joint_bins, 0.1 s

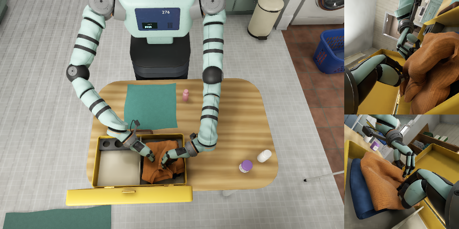R joints 64 36 -67 67 102 -13 -23, 645 -35 40, 27 39 -88, 63 62 47, 0, tips 18 37 68, 14 41 104, 5 36 62. L joints 61 10 -5 37 104 -64 -84, 682 23 65, 45 -45 -77, -8 84 -53, 0, tips 15 -37 102, 18 -50 106, 2 -47 104. Torso joints 237. Base. Camera 915 36 981, -46 2 -89, 3 100 1

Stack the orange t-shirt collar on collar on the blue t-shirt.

128 128 128 128 128 128 128 0 128 128 128 128 127 128 128 128 128 130 128 129 124 129 127 125 0 128 128 128 128 128 128 128 128 128 128 128 128 128
